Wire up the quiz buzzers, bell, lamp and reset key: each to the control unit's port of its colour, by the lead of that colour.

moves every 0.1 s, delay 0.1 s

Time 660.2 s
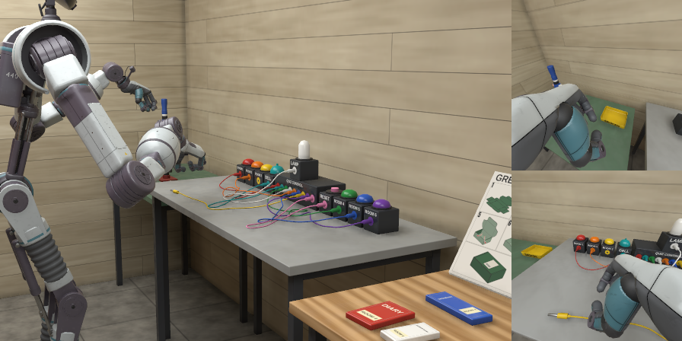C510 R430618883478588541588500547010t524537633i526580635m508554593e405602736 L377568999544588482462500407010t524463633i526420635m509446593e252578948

R490504510
R497501503
R501500500500500500500
hold
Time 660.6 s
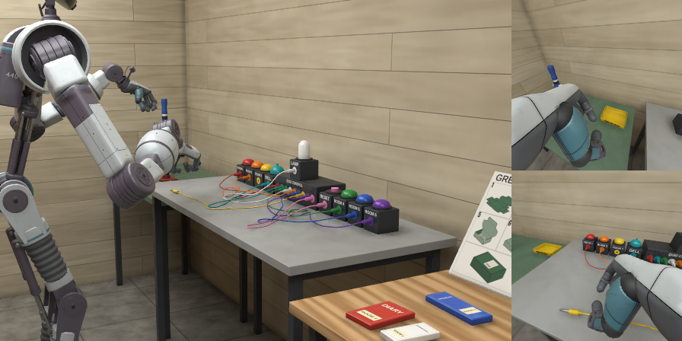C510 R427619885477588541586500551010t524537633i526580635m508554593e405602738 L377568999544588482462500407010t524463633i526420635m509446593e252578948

R499501501
R494505507500500501500
R488511515499499502500e498505514
R482520524e495509522
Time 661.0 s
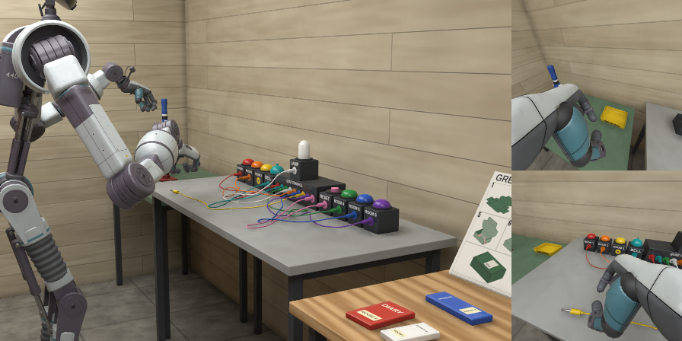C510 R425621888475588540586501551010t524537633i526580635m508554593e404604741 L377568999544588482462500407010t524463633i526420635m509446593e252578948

R480527527499499502500e490512524
R483537520499499502500
R492538511
R497534503
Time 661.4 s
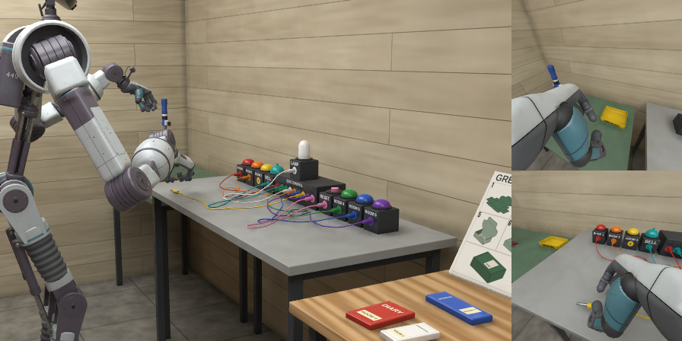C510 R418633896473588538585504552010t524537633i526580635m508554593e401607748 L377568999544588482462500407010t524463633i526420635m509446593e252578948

R499525500
R500518499
R500514500500500500500
R500509500
